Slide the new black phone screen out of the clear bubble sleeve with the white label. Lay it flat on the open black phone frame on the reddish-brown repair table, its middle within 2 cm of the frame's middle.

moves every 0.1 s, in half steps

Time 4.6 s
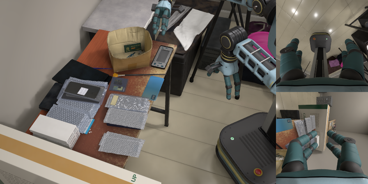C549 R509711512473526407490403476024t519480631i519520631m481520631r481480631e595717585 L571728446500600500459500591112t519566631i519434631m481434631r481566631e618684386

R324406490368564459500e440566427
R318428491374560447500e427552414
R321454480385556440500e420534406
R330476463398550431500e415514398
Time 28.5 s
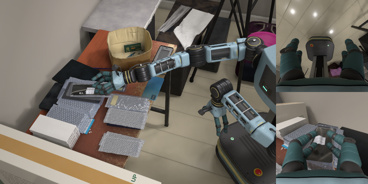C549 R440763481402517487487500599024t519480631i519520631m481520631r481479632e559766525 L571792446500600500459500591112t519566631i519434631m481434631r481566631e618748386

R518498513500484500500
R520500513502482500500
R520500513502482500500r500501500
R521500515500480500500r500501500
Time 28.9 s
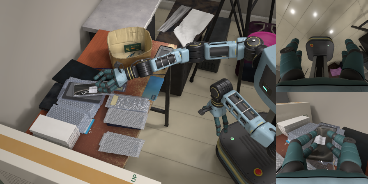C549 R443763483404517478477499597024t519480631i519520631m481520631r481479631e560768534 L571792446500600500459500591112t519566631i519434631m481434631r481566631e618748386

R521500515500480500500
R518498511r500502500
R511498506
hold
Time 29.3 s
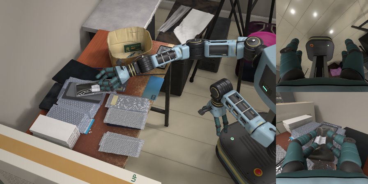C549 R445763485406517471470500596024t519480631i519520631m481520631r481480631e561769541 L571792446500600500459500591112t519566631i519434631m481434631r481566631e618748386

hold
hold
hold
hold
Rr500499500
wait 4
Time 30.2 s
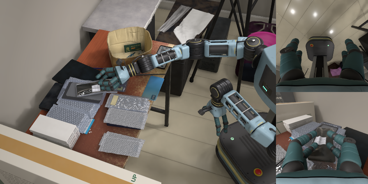C549 R445763485406517471470500595024t519480631i519520631m481520631r481480631e561768541 L571792446500600500459500591112t519566631i519434631m481434631r481566631e618748386

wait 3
R504498499
R510500500500502500500
R514498502500504500500
R518498501500506500500
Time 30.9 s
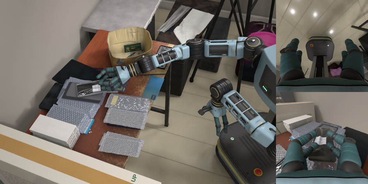C549 R446763485406517471471500596024t519480631i519520631m481520631r481480631e561769542 L571792446500600500459500591112t519566631i519434631m481434631r481566631e618748386

R520498501500506500500
R523498502500506500500
R523498502
hold
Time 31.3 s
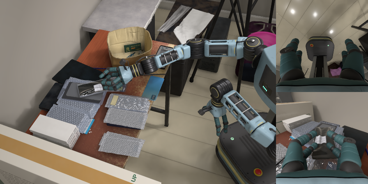C549 R449763485405518475474500597024t519480631i519520631m481520631r481480631e562771544 L571792446500600500459500591112t519566631i519434631m481434631r481566631e618748386

R510498500500502502500
hold
hold
R502498500500500500500
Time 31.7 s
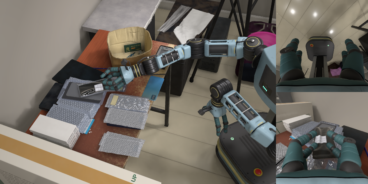C549 R450763485405517475475500597024t519480631i519520631m481520631r481480631e562771545 L571792446500600500459500591112t519566631i519434631m481434631r481566631e618748386

hold
hold
hold
hold
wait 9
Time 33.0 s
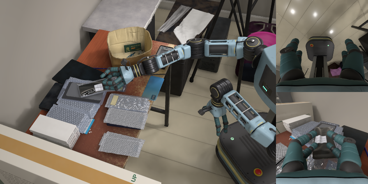C549 R450763485405517475475500597024t519480631i519520631m481520631r481480631e562771545 L571792446500600500459500591112t519566631i519434631m481434631r481566631e618748386

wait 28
Rr500501500
hold
hold
hold
hold
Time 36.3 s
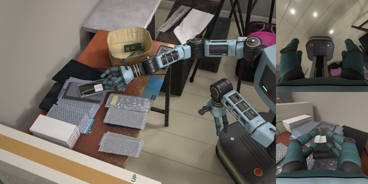C549 R450763485405517475475500597024t519480631i519520631m481520631r481480631e562771545 L571792446500600500459500591112t519566631i519434631m481434631r481566631e618748386

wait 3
R507488503506500501500t500497500i500503500m500503500r500497500 L496486499510498511500t500495500i500505500m500505500r500495500
R511478508511500502500r500496500 L490476500521494519500t500488500i500512500m500512500r500488500
R520470513519498505500r500496500 L486466498528492526500t500488500i500512500m500512500r500488500
R527472514527496506500r500498500 L484464499532492525500t500489500i500511500m500511500r500489500
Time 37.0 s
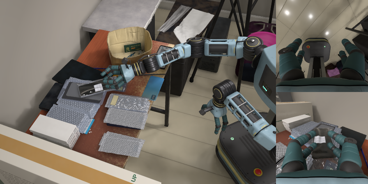C549 R451761487404517476475495597029t519477631i519523631m481523631r481477631e562770546 L570789446492599509457489590096t519556631i519443631m481443631r481557631e620748382

R531480517534496509500 L482464501532492525500t500489500i500511500m500511500r500489500
R533488515540494510500 L480464501532492525500t500489500i500511500m500511500r500489500
R534492513542494509500 L480466501532492525500t500489500i500511500m500511500r500489500
R534494513542494509500 L480466501534492525500t500489500i500511500m500511500r500489500
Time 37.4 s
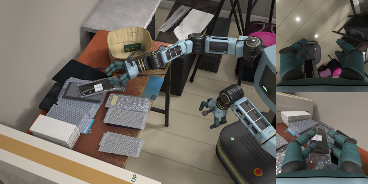C549 R456759489404517477473473592030t519477631i519523631m481523631r481477631e564768552 L566783447477594526457466584071t519543631i519455631m481455631r481545631e625751375

R534494511542494509500e511486531 L478468504534494525500t500489500i500511500m500511500r500489500
R534496509542492509500e511486529 L476468504534494525500t500488500i500511500m500511500r500489500
R534496507544492509500e510484527 L477468506534494525500t500488500i500512500m500512500r500488500
R532498507542492509500e510490523 L475470506534494525500t500494500i500512500m500512500r500488500
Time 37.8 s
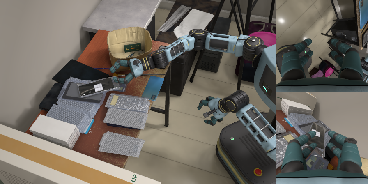C549 R462758491404518477471450582030t519477631i519523631m481523631r481477631e566766558 L561777448463583542460445573045t519529631i519468632m481468632r481532632e630755370

R530498507542492511500e510486523 L475470506534494525500t500495500i500506500m500506500r500494500
R527498506542492511500e509492519 L473470506536494523500i500505499m500505499r500494499
R525500506542492511500e509490519 L471470509536494523500t500492498i500509497m500509497r500491497
R525502506542492509500 L471472509536494523500t500498499i500502499m500502499r500498499
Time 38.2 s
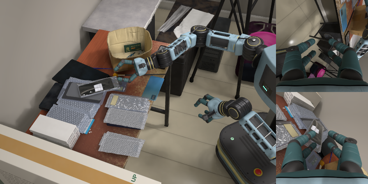C549 R466758492404517478472432568030t519477631i519523631m481523631r481477631e568764562 L557773450453569555465428561033t519524631i519475631m481475631r481525631e633760367

R524508508542492511500 L469472511536496525500
R523514506542492511500 L469472509536496525500t500503501i500498501m500498501r500502501
R519520507543492513500 L467472511536496523500
R517522505543492513500 L465474512536496523500
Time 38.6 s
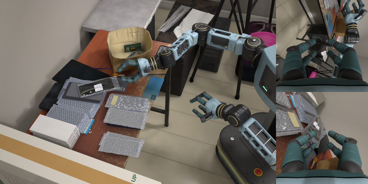C549 R470760493404516477475414544030t519477631i519523631m481523631r481477631e570764565 L550767452442547567476412541030t519523631i519477631m481477631r481523631e635767366

R515524506541492514500 L464474514536496523500
R513526504541492514500 L464474514536498523500
R506528501541492514500 L462476514536498523500
R500530500541492514500 L460476515538498524500
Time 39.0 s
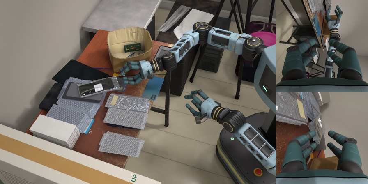C549 R472765494404514476481404521030t519477631i519523631m481523631r481477631e571765568 L543762455437525573487403522031t519523631i519477631m481477631r481523631e634774368

R493532497541492514500 L458476515538498524500
R489534496538492512500 L460478515536498523500
R491524495528494508500 L471484509525498516500
hold
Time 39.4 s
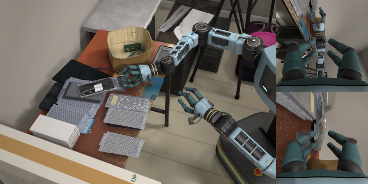C549 R470771494404513475487401499030t519477631i519523631m481523631r481477631e571766567 L536758457435502576499400502031t519523631i519477631m481477631r481523631e631782373

hold
hold
hold
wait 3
R500498500 L504496499
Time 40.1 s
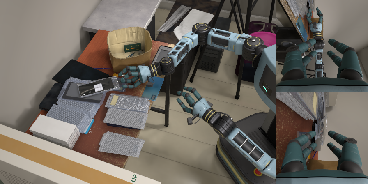C549 R470771494404513475488401497030t519477631i519523631m481523631r481477631e571766567 L536758457434500575500400500031t519523631i519477631m481477631r481523631e631783374

L506496499
hold
hold
hold
R487496494500500502500e490494485
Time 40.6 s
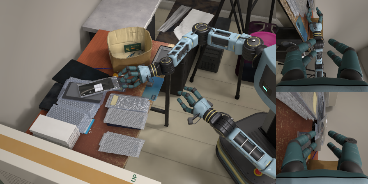C549 R469771494404513475488401497030t519477631i519523631m481523631r481477631e571766567 L536757457434500575500400500031t519523631i519477631m481477631r481523631e631783374

R470496489
R457496485
R455498483500500502500t500504500i500496500m500496500r500504500
R457498483t500503499i500494498m500494498r500506498
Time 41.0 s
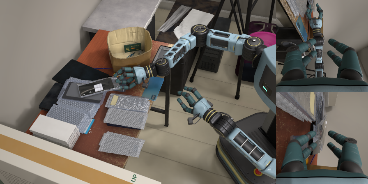C549 R464771492404512475488401497030t519477631i519523631m481523631r481477631e568765562 L536758457434500575500400500031t519523631i519477631m481477631r481523631e631783373

R459498484t500503500i500497500m500497500r500504500
R463496486t500504499i500494498m500494498r500506498
R472496490t500499501i500501501m500501501r500499501
R485496492t500504499i500493498m500493498r500507498
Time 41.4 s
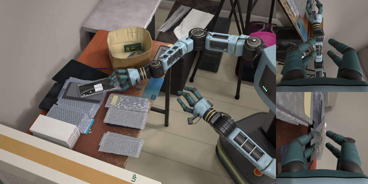C549 R456771490404512475489401497019t519482630i519517630m481517630r481483630e565766556 L536758457434500575500400500031t519523631i519477631m481477631r481523631e631783373

Rt500499501i500502501m500502501r500498501
R500498500
Rt500503500i500498501m500498501r500502501
Rt500505500
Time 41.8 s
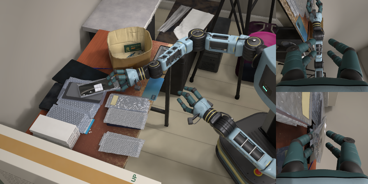C549 R455771489404512475489401497020t519482631i519518631m481518631r481482631e565766555 L536757457434500575500400500031t519523631i519477631m481477631r481523631e631783373

Rt500505500
Rt500504500i500496500m500496500r500504500
Rt500505500i500496500m500496500r500504500
Rt500505500i500496500m500496500r500504500
